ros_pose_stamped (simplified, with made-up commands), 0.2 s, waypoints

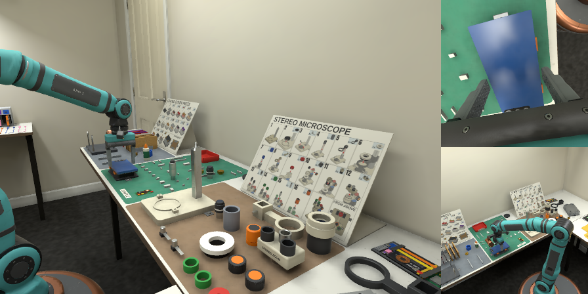R 489 -135 835, -1 2 -100, -73 68 2, 83. Base. Camera -507 -795 1182, 94 22 -24, 23 -97 0
pose: {position: {x: 0.4891, y: -0.1350, z: 0.8351}, orientation: {x: -0.398, y: 0.917, z: 0.009, w: 0.001}}
gripper: {position: 0.0834}
base: {forward: 0.0000, left: 0.0000, turn_left: 0.000}

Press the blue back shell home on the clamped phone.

pose: {position: {x: 0.4887, y: -0.1359, z: 0.8389}, orientation: {x: -0.398, y: 0.917, z: 0.006, w: -0.002}}
base: {forward: 0.0001, left: 0.0000, turn_left: 0.000}
